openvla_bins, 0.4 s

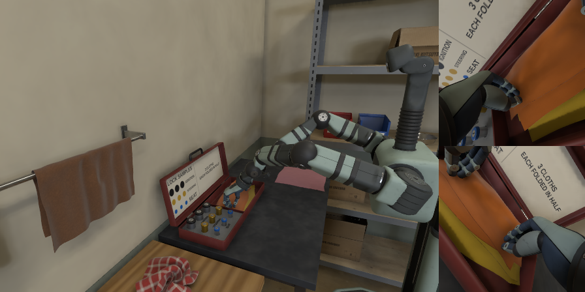R 125 211 1280, -10 94 32, -97 -17 18, 3, tips 13 31 105, 17 47 106, 4 47 105, -11 48 102. L 58 261 1135, 6 96 29, 97 1 -24, 2, tips 13 -32 104, 17 -46 105, 3 -47 105, -10 -47 102. Base. Camera 616, -2 -95 -30

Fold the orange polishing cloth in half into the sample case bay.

128 127 129 128 128 128 10 128 128 128 128 128 128 128 128 128 128 128 128 130 128 129 128 129 126 14 128 128 128 129 128 128 128 128 128 128 128 128 128 128 128
